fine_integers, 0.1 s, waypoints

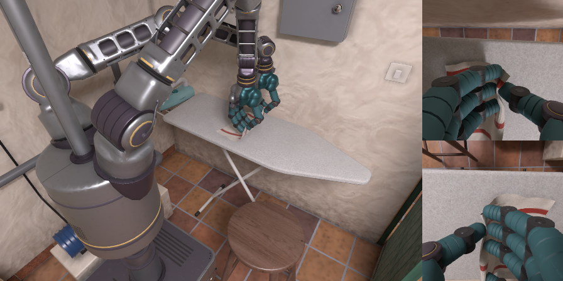R 661 -215 977, 5 2 -100, 1 100 2, 0, tips 0 -27 228, 37 -4 230, 0 1 233, -37 -4 230. L 846 -220 974, 10 0 -99, 0 -100 0, 0, tips 0 25 229, 37 5 231, 0 -3 234, -37 4 231. Camera -274 -721 1747, 61 47 -64, 58 -81 -5
66091,-21494,97710,129,30935,377,0,0,-2660,22823,3685,-430,23013,0,101,23299,-3685,-426,23044,84583,-22023,97401,-31364,-60,-1625,0,0,2484,22855,3685,466,23080,0,-270,23368,-3685,420,23060

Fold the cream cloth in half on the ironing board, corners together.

66059,-24466,95818,105,31403,487,75,0,-2172,22656,3685,-444,23015,0,-512,23057,-3685,-371,23045,84619,-25028,95487,-31442,-20,-1415,0,0,1925,22652,3685,481,23081,0,464,23074,-3685,442,23056
